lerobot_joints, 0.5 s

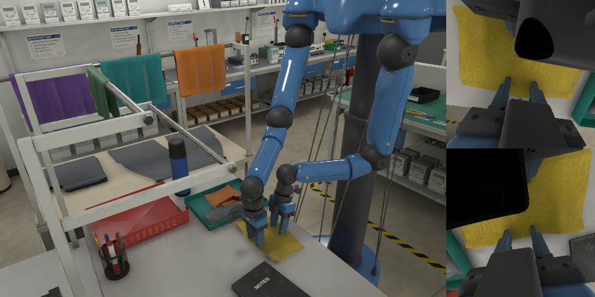R joints -34 37 35 2 -75 -148, 514 84 14, -7 0 -100, -1 100 0, 42. L joints -24 -4 95 -3 -83 25, 410 82 18, 14 -1 -99, 1 -100 1, 41. Torso joints 732. Base. Camera 1033 823 834, -43 -78 -45, -86 50 -5
{"right_j1.pos": -33.8, "right_j2.pos": 37.4, "right_j3.pos": 34.6, "right_j4.pos": 2.0, "right_j5.pos": -75.3, "right_j6.pos": -147.6, "right_grip.pos": 44, "left_j1.pos": -23.9, "left_j2.pos": -4.5, "left_j3.pos": 95.2, "left_j4.pos": -3.0, "left_j5.pos": -83.2, "left_j6.pos": 24.7, "left_grip.pos": 44, "t1.pos": 731.9, "forward.pos": 0.0, "left.pos": 0.0, "turn_left.pos": 0.0}

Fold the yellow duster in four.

{"right_j1.pos": -33.7, "right_j2.pos": 37.7, "right_j3.pos": 33.6, "right_j4.pos": 2.1, "right_j5.pos": -74.7, "right_j6.pos": -147.8, "right_grip.pos": 36, "left_j1.pos": -23.9, "left_j2.pos": -4.4, "left_j3.pos": 94.7, "left_j4.pos": -3.0, "left_j5.pos": -82.8, "left_j6.pos": 24.7, "left_grip.pos": 36, "t1.pos": 731.5, "forward.pos": 0.0, "left.pos": 0.1, "turn_left.pos": 0.0}
